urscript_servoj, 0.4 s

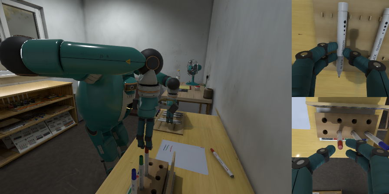R joints 59 98 -44 110 98 -88 115, 397 -433 182, 0 -3 -100, 8 -100 3, 18, tips 0 -18 145, 12 18 146, -12 18 147. L joints 75 26 -60 98 69 -98 -9, 410 -10 53, -2 -2 -100, -1 100 -2, 7, tips 0 13 145, 12 -12 146, -12 -12 146. Torso joints 468. Base. Camera 501 -767 428, -30 91 -28, 95 32 1
servoj([1.0237, 1.7154, -0.7711, 1.9114, 1.7167, -1.5279, 2.0022]) # right
rq_move(218) # right
set_thumb([0.000, -0.018, 0.145]) # right
set_index([0.012, 0.018, 0.146]) # right
set_middle([-0.012, 0.018, 0.147]) # right
servoj([1.3062, 0.4537, -1.0487, 1.7030, 1.1973, -1.7169, -0.1584]) # left
rq_move(240) # left
set_thumb([0.000, 0.013, 0.145]) # left
set_index([0.012, -0.012, 0.146]) # left
set_middle([-0.012, -0.012, 0.146]) # left
set_torso([0.468])
set_base([0.000, 0.000, 0.0000])

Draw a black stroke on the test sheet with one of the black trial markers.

servoj([1.0460, 1.7232, -0.7312, 1.9001, 1.7458, -1.5862, 1.9976]) # right
rq_move(217) # right
servoj([1.2960, 0.4316, -0.9115, 1.6363, 1.3233, -1.6763, -0.1234]) # left
rq_move(255) # left
set_thumb([0.000, -0.011, 0.132]) # left
set_index([0.012, 0.006, 0.138]) # left
set_middle([-0.012, 0.006, 0.138]) # left
set_torso([0.467])
set_base([0.000, 0.000, 0.0001])
